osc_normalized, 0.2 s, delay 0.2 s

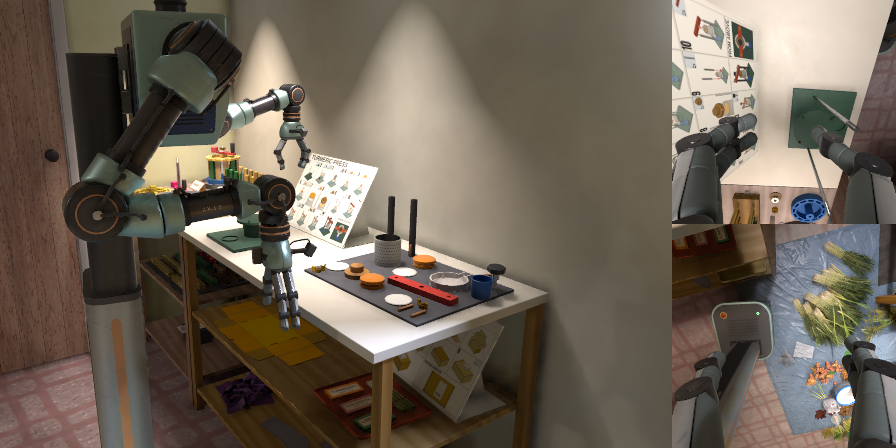R 186 -261 953, 0 -6 -100, 1 -100 6, 126, tips 0 -75 146, 12 74 147, -12 74 147. L 508 576 1095, 0 0 -100, -98 -21 0, 59, tips 0 39 146, 12 -38 147, -12 -38 147. Base. Camera -130 -1279 1426, 38 88 -27, 92 -40 1

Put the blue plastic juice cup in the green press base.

[0.000, 0.000, 0.000, 0.000, 0.000, 0.000, -1.00, 0.000, 0.000, 0.000, 0.000, 0.000, 0.000, 0.000, 0.000, 0.000, -0.004, 0.002, 0.001, 0.000, 0.000, 0.000, 0.05, 0.000, 0.000, 0.000, 0.000, 0.000, 0.000, 0.000, 0.000, 0.000, -0.013, -0.045, -0.107]
